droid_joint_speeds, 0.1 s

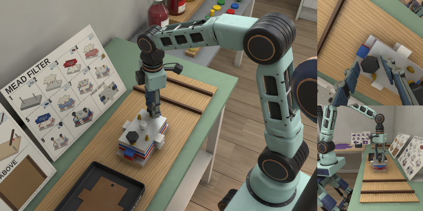R joints 0 15 2 105 -1 60 -56, 479 14 932, 1 0 -100, -85 52 -1, 52. Torso joints 240. Base. Camera -52 665 1824, 42 -54 -73, -79 -62 1

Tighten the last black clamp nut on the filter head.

[0.23, 0.03, 0.33, -0.04, -0.18, 0.05, -2.14, 0.62, 0.000, 0.000, 0.000, 0.00]
